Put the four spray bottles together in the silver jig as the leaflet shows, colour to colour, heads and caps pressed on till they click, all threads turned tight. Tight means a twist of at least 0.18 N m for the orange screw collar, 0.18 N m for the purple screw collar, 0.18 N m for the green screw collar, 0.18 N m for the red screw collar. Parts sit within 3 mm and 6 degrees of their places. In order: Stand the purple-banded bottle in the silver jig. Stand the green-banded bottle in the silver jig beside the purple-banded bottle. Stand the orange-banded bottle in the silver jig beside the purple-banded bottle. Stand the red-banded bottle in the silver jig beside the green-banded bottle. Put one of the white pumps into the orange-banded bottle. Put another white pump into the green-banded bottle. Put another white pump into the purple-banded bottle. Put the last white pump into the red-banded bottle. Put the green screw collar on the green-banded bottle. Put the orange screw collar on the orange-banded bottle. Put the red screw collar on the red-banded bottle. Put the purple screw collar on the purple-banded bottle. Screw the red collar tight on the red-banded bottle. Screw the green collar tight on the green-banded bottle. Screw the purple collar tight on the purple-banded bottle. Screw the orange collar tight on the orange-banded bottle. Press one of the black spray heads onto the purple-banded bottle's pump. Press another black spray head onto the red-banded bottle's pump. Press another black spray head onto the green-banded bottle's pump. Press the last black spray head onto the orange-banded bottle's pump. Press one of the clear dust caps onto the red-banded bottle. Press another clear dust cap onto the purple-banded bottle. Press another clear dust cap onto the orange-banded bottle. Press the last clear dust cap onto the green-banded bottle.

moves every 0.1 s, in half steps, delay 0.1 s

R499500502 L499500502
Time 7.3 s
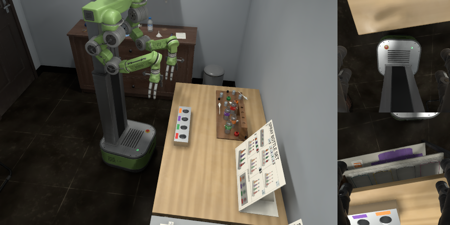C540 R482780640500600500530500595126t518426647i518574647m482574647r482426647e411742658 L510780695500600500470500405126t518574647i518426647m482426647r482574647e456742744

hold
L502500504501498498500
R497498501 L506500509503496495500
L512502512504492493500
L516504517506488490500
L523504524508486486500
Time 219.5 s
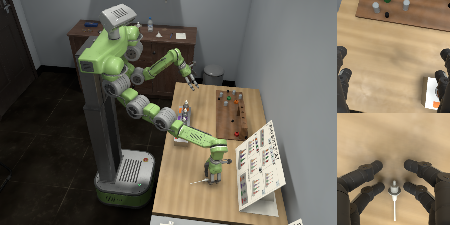C540 R562809480499600501522501402027t518478646i518521647m482522646r482478646e498739521 L549768651559581501502500400126t518574647i518426647m482426647r482574647e451763659

Rt500504500i500495500m500496500r500505500
Rt500504500i500495500m500496500r500505500
Ri500495500m500496500r500505500
Rt500504501i500495500m500496500r500505500
Rt500504501i500495500m500496500r500505500
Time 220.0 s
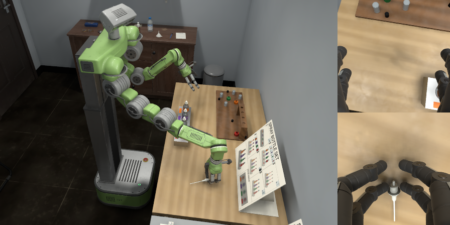C540 R562809480499600501522501402013t518484646i518514647m482516646r482486647e498738521 L549768651559581501502500400126t518574647i518426647m482426647r482574647e451763659

Rt500504500i500495500m500496500r500505500
Rt500506500i500494500m500500501r500501500
Rt500506500i500494500m500501500
Rt500505500
Rt500501500i500498499m500496499r500504499
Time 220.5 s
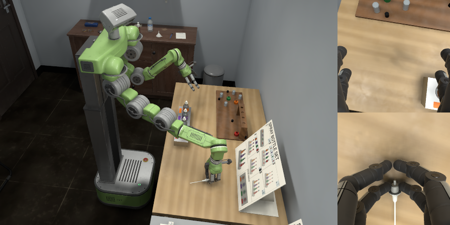C540 R562809480499600501522501402000t518492647i518506647m482515647r482488647e498738521 L549768651559581501502500400126t518574647i518426647m482426647r482574647e451763659

Rt500504497i500493496m500490497r500509497
Rt500503498i500495497m500492498r500507498
hold
hold
hold
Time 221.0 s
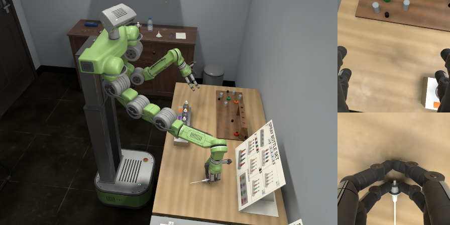C540 R562809480499600501522501402000t518493646i518505646m482513647r482489647e498738521 L549768651559581501502500400126t518574647i518426647m482426647r482574647e451763659

R498484503
R496468502
R489446503
R478430505e484492507
R459422512498502499500
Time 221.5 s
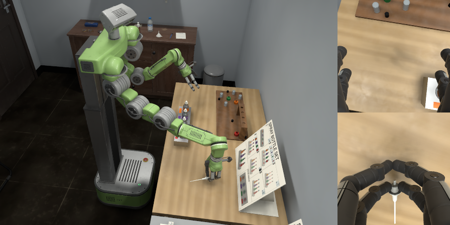C540 R561801480499600501522501402000t518493646i518505646m482513647r482489647e495737522 L549768651559581501502500400126t518574647i518426647m482426647r482574647e450763659

R444422522495504497500
R444424541486508489500
R453428560478512482500
R461430575474514477500e429542576
R464430581472516473500e432548576 Le506504499
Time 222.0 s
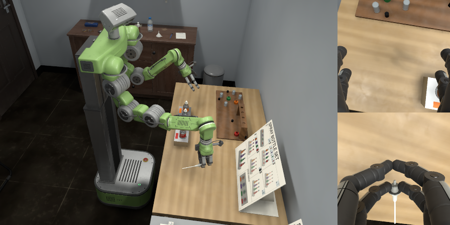C540 R549780490511598487514485402000t518493646i518505646m482513647r482489647e477745537 L549768651559581502502500400126t518574647i518426647m482426647r482574647e451763659

R462434587473518467500t500502498e427554577 Le503500499
R462436592476516459500e417556573 Le500496500
R458442594481514451500t500502499e407562567 Le500496500
R456446598485514444500
R456454598490510440500
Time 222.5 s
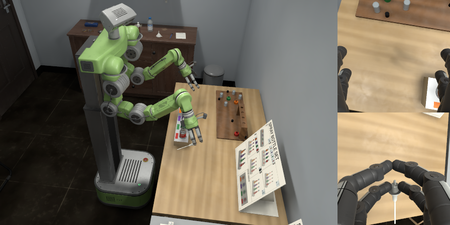C540 R540763514544581461489462408000t518492646i518505646m482513647r482489647e452762557 L549768652559581501502500400126t518574647i518426647m482426647r482574647e451763659

R457462596495506436500
R455470595503502431500
R454478596509498428500
R455484595513494430500e359554481 Le500498500
R458490587515490434500e374542457 Le500496500
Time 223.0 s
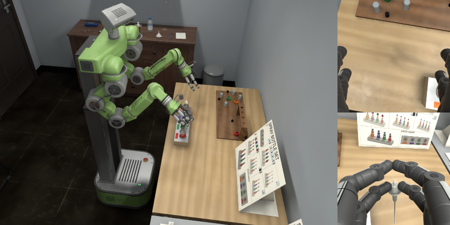C540 R530753540582541459465479409000t518492646i518505646m482513647r482489647e416779560 L549768652559581501502500400126t518574647i518426647m482426647r482574647e451762659

R467494569515488446500
R479496548509490463500
R490498527505494480500
R497500512
hold
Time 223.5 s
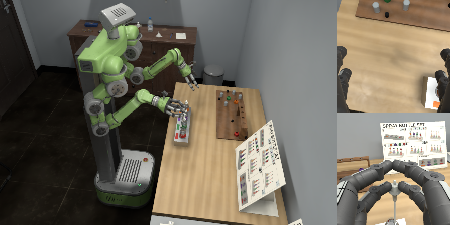C540 R524751553594513468468499405000t518492646i518505646m482513647r482489647e402782552 L549768651559581501502500400126t518574647i518426647m482426647r482574647e450762659

hold
R497498501498500499500
hold
hold
R503508502
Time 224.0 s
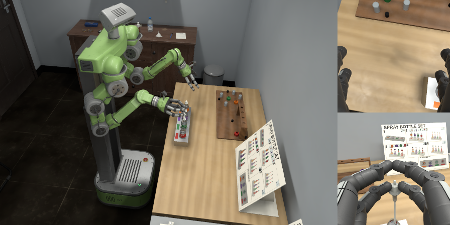C540 R524751554594512468468499405000t518492646i518505646m482513647r482489647e402782551 L549768652559581501502500400126t518574647i518426647m482426647r482574647e450762659

R508520503
R506536501
R503548502
R499552502
R497556501
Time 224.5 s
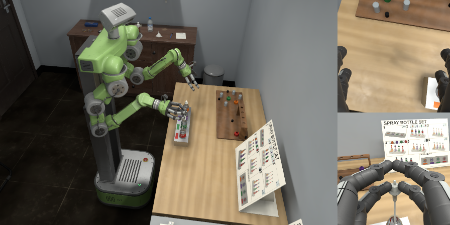C540 R525760554594512468468499405000t518492646i518505646m482513647r482489647e399782550 L549768652559581501502500400126t518574647i518426647m482426647r482574647e450762659

R497556501
R499554502
R499550502
R497540501t500502499i500497498
R497528501
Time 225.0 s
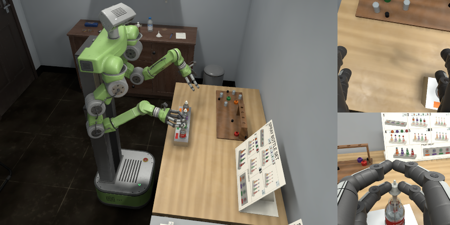C540 R525773554594512468468499405000t518492646i518505646m482513647r482489647e395783549 L549768652559581501502500400126t518574647i518426647m482426647r482574647e450762659

R500518500
R500510500t500498500i500501500m500497498r500502498
Rt500492500i500510501m500503499r500496499
Rt500488501i500515501m500507500r500491500
Rm500507500r500491500
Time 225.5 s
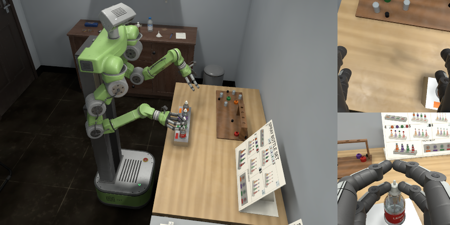C540 R525778554594512468468499405007t518487646i518510646m482515646r482487646e395783549 L549768652559581501502500400126t518574647i518426647m482426647r482574647e450762659

Rr500494500
hold
hold
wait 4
R498500499
hold
